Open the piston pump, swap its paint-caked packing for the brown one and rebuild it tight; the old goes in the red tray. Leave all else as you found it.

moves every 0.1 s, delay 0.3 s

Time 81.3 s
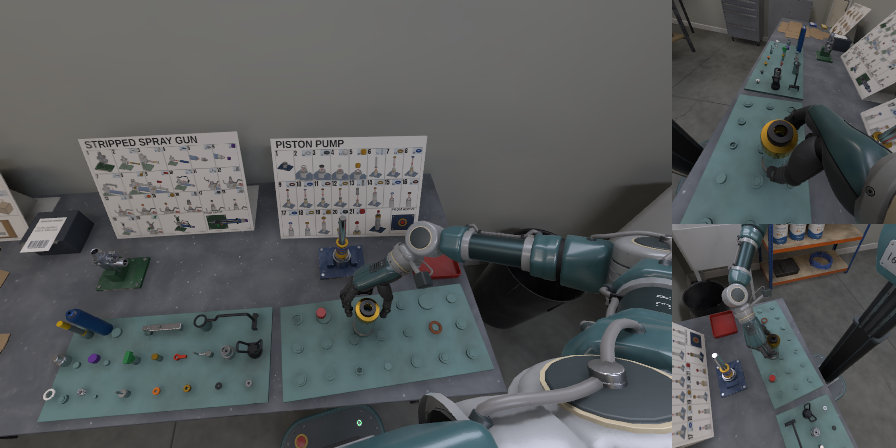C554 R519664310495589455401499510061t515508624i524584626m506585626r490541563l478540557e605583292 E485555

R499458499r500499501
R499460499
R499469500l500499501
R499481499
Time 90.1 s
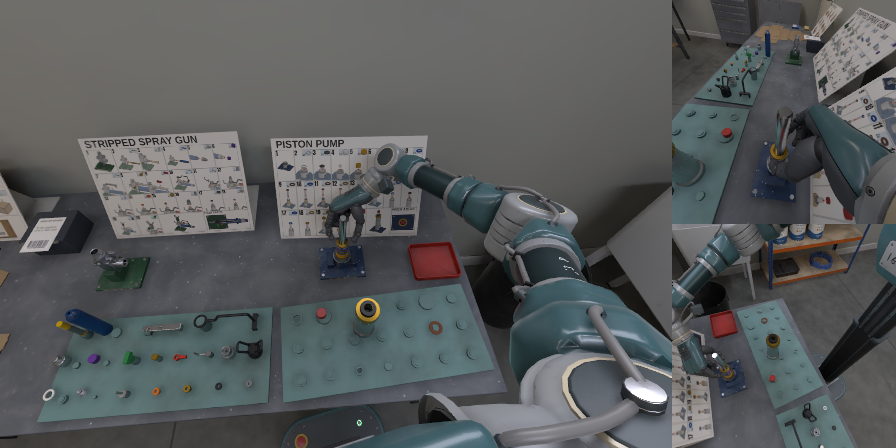C554 R505657355495587450401500510027t515518624i515575626m506544575r490541566l479539560e574590314 E485555

R499504499
R499502499
hold
R500500498
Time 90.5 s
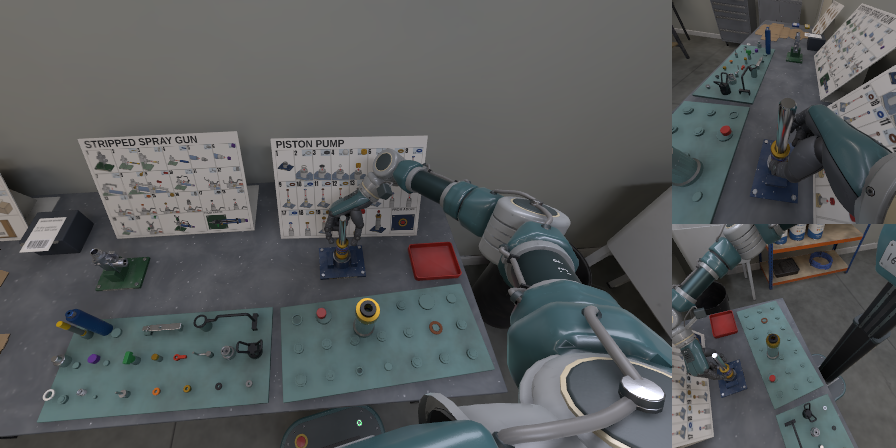C554 R505660355495587450401500510027t515518624i515575626m506544575r490541566l479539560e572591314 E485555

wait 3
Rt500506500i500495500
hold
Ri500494500
Rt500505500i500494500
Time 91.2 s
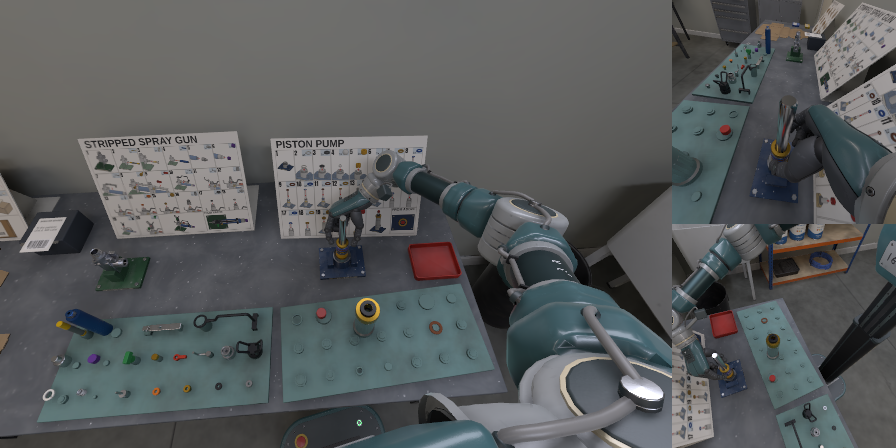C554 R505660355495587450401500510027t515518625i515575626m506544575r490541566l479539560e572592313 E485555

Ri500495500
Rt500501500i500499500
Rt500504499i501495499m500500499r500500499l500500499
Rm500500497r500500497l500500498
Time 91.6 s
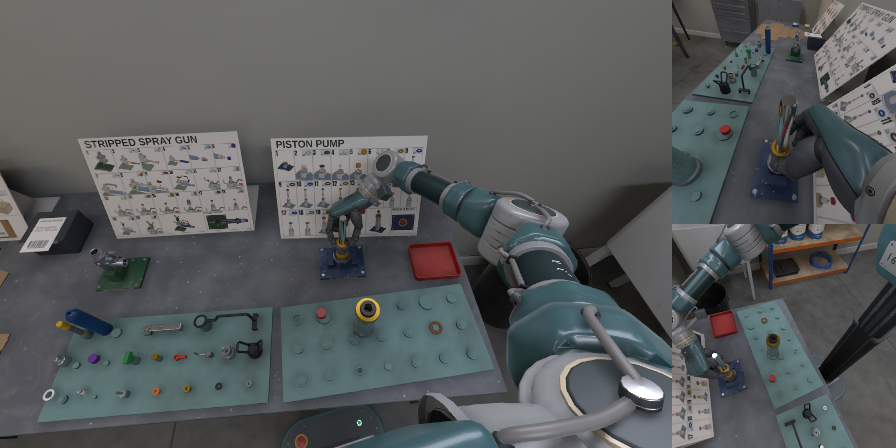C554 R505660355495587450401500510017t515524625i515569626m506544575r490541566l479539560e572592313 E485555

Rt500505499i500494499l500500497
Rm500500497r500500497
R499498499m500500497r500500497l500501498
R499496499m500500497r500501498
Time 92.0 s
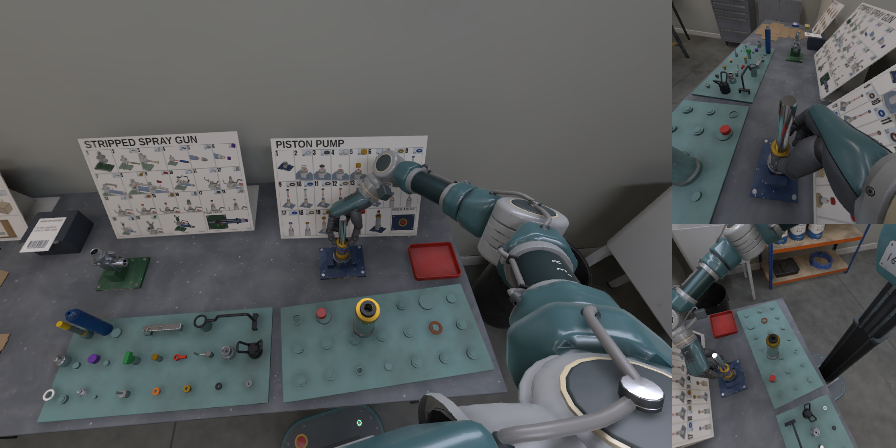C554 R505660355495587450401500510016t515525624i516568626m506544573r490541564l479539558e572592313 E485555

R500495499
R500495499
R499496499
hold
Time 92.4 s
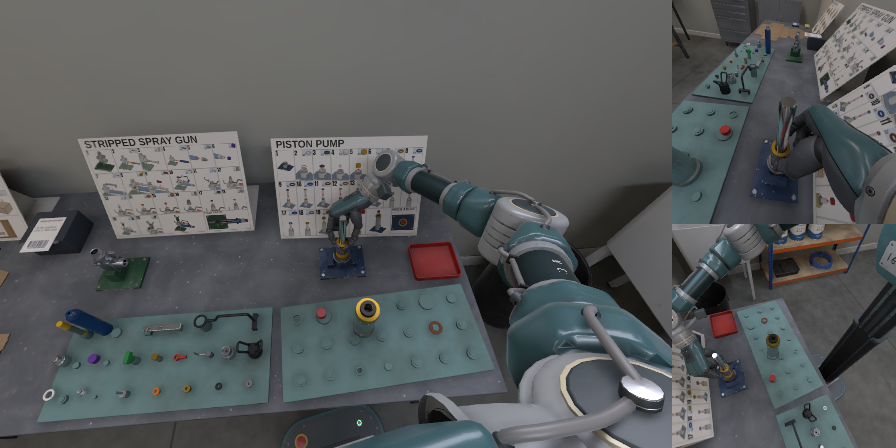C554 R505659355495587450401500510016t515525625i515568626m507544569r490541561l478540556e573591313 E485555

R499498498
hold
hold
hold
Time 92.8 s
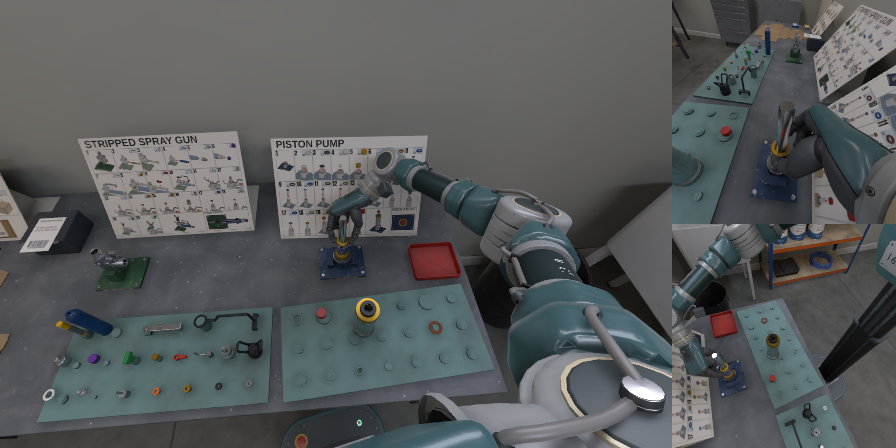C554 R505658355495587450401500510016t515525625i515568626m507544569r490541561l478540556e573591314 E485555

R499494498
R499487498
R499479498e507489503
R499473498
R499466499
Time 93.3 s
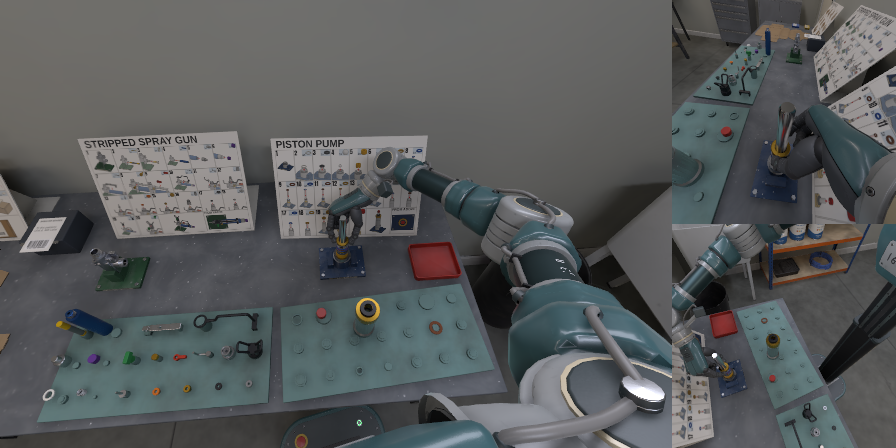C554 R505656355495587450401500510016t515525625i515568626m507544569r490541561l478540556e574590313 E485555

R499461499
R499458499
R501459498
R506465491e516484498
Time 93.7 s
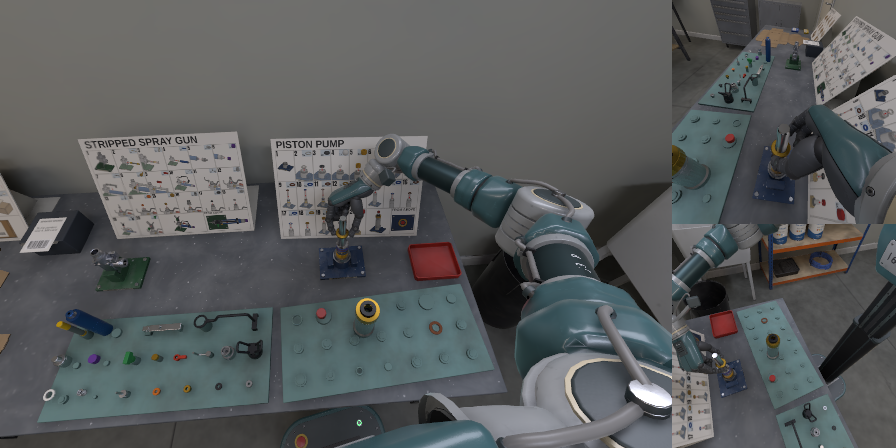C554 R505644354495587451401500510016t515525625i515568626m507544569r490541561l478540556e579584314 E485555

R513473482e524485491
R523486470e532489482
R530497461
R534503457
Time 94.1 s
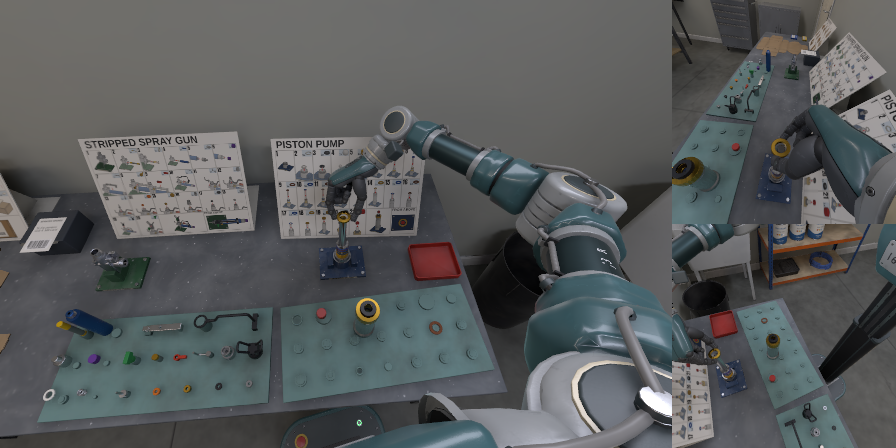C554 R507628352495587451401500510016t515525625i515568626m507544569r490541561l478540556e587577312 E485555

R534503457
R533505457
R532509458
R531518461
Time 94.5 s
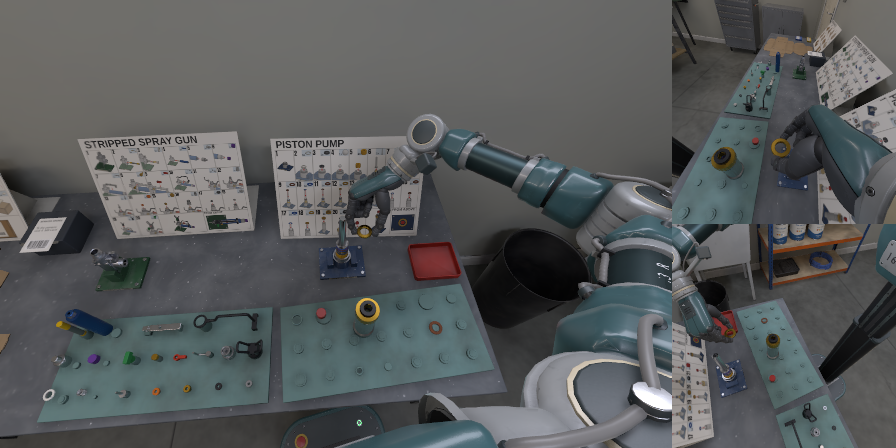C554 R520627336495587451401500510016t515525625i515568626m507544569r490541561l478540556e604573299 E485555

R528526464
R524535468
R520541473
R516546480
